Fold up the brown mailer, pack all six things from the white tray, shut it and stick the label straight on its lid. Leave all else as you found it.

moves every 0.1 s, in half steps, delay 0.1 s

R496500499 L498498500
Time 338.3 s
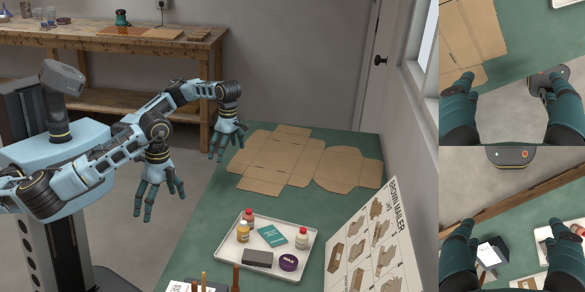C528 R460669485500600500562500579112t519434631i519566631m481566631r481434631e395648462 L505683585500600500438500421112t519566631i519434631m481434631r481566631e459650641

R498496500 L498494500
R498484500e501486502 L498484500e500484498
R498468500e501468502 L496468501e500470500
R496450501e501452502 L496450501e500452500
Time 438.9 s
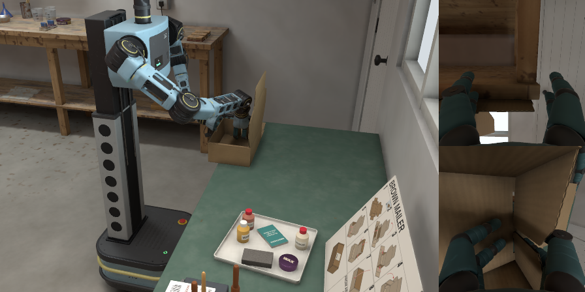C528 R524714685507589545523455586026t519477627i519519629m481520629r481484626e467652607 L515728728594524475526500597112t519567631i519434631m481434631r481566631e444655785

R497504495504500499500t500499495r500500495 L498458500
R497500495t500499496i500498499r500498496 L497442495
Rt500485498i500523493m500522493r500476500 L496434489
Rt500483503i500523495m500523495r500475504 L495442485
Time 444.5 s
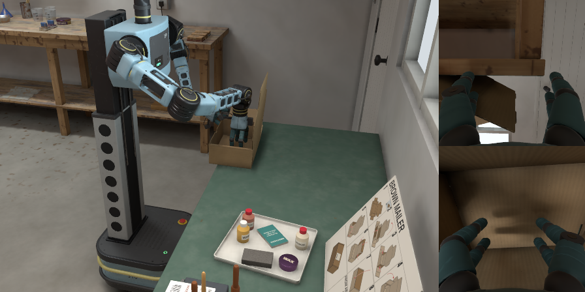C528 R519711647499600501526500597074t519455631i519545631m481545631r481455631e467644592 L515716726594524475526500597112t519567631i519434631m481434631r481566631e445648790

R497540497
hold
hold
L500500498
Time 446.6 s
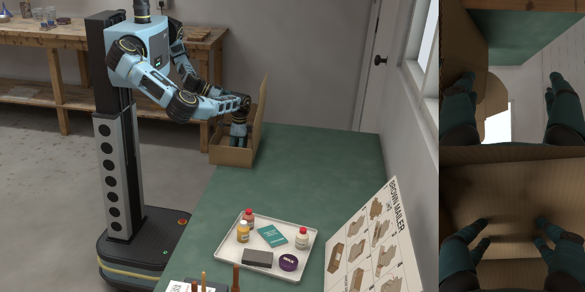C528 R519716647500600500526500597074t518455631i519545631m481545631r481455631e467645593 L519687705588546490514495599112t519567631i519436632m481432630r481566631e447657783

Rt500510499i500484499m500484499r500516499 L543488459510508589500t500499500i500499499m500502500r500499500
Rt500512499i500482499m500483499r500518499 L533492456501518593500t500492502i500508502m500513504r500489503
Rt500508500i500488500m500488500r500512500 L521492454499518582500t500484504i500520504m500526506r500476505
Rt500501500i500496500m500497500r500504500 L511496453504512573500t500474504i500534502m500541504r500460504
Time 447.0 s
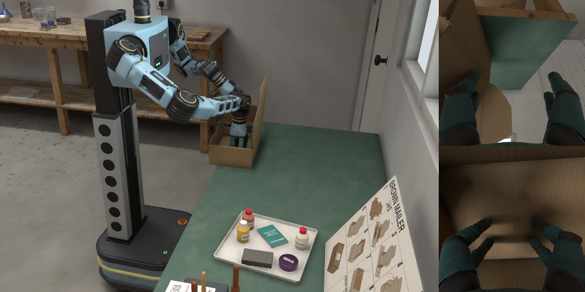C528 R519716647500600500526500597057t518463630i519536631m481535631r481463631e467645593 L524687700559580491519497598095t519559633i519449635m481443634r481557634e460665770

Rt500496501i500501501m500503501r500500501 L507498454507506567500t500473502i500537498m500543500r500457500
Rt500495501i500503501m500505501r500497501 L504504458510502562500t500475499i500535493m500538494r500461494
Rt500494501i500504501m500506501r500496501 L503504462512500556500t500482497i500523492m500525492r500475492e575500417
Ri500505500m500507500r500495500 L499506467511500542500t500522495i500460495m500464496r500536496e561492440
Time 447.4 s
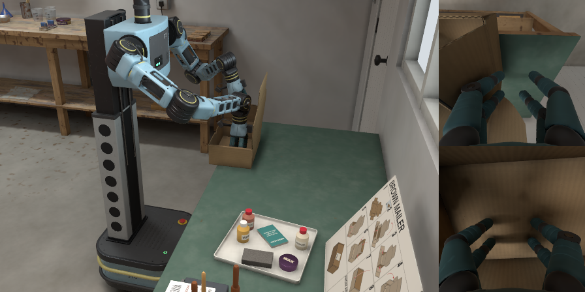C528 R519716647500600500526500597058t518463631i519537631m481535631r481464631e467645593 L525688693528596493522500597024t519529634i519489632m481487632r481512632e473667756

Rt500494500r500494500 L499506471508500529500t500522497i500451496m500463499r500538499e548488462
Ri500506500m500507500 L498508475506500520500t500524497i500442492m500461499r500539499e534488477
Rt500494500m500506500r500495500 L497512477503500515500t500506498i500457489m500483497r500516497e527490482
Rr500496500 L497514479503500515500i500468489m500494498e522490485
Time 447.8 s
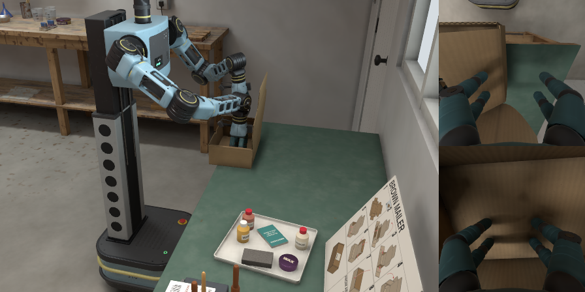C528 R519716647500600500526500597060t518461631i519537631m481538631r481461631e467645593 L524689690514599497523500597096t519552631i519441628m481450631r481550632e480665751

Rt500495500i500506500 L496514481503500513500t500496500i500497499m500502500r500498500e521490489
Rr500495500 L498514483504498511500t500492501i500525506m500514501r500487501e519488490
R497514497m500504500 L498516483t500481500i500544505m500529499r500471499e516490493
L497516485t500472497i500557498m500543492r500457492e513490499
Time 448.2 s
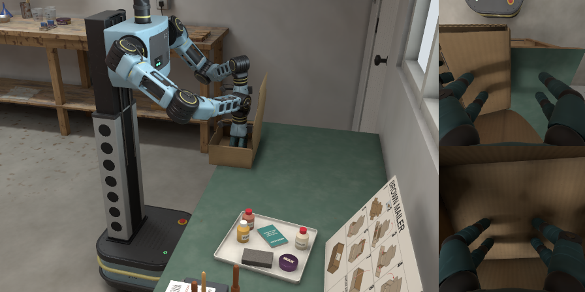C528 R519716647500600500526500597064t518459631i519539631m481540631r481461631e467645593 L524691687507600498522500597079t519544632i519448630m481460632r481541632e483664749

L497518485t500470494i500553489m500543487r500457487e510492502
L497516487500500500500t500510500i500490500m500484500r500516500e509492504
L497518487t500518498i500474499m500472499r500528499e509492504
L498518491501500504500t500518501i500470505m500471504r500529504e511490505
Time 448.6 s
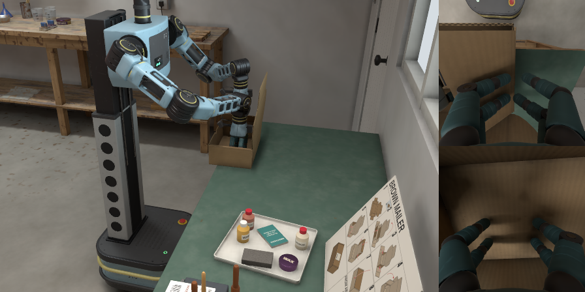C528 R519716647500600500526500597064t518459631i519539630m481540630r481459631e467645593 L523694685507600499522500598040t519535630i519479628m481475629r481527630e485662749

L499520496502500509500t500499498i500492500m500495499r500503499e511490505
Ri500505501 L501522502502500511500t500484497i500516495m500521495r500478495e513488505
L503524505502500511500t500480495i500524492m500528492r500472492e511490507
L503532505t500478493i500531487m500532487r500468486
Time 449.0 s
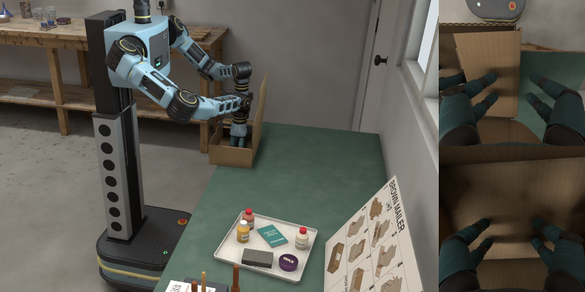C528 R519716647500600500526500597064t518459631i519539631m481541631r481459631e467645593 L523697685502600499522500597031t519527626i519479625m481479625r481521626e487661750

L503536505t500484492i500522487m500523487r500477486
L500534502t500489490i500514485m500514485r500484484
Lt500512490i500475494m500477492r500522491
Lt500523500i500464505m500469503r500531502
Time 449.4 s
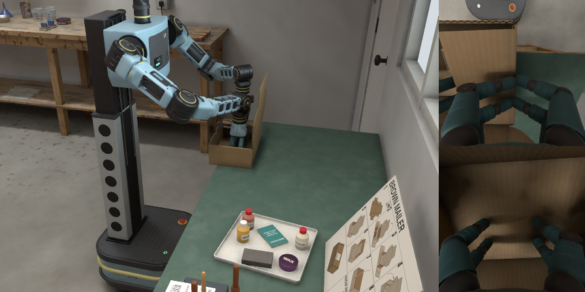C528 R519716647500600500526500597064t518459631i519539631m481543631r481459630e467645593 L523700685501600499522500598000t519513616i519497610m481494611r481508612e486660751

Lt500523503i500465508m500461506r500535505
Lt500514504i500469510m500463508r500519506
Li500477505m500481503r500507502
L500504498t500499499i500494501m500498500r500499500
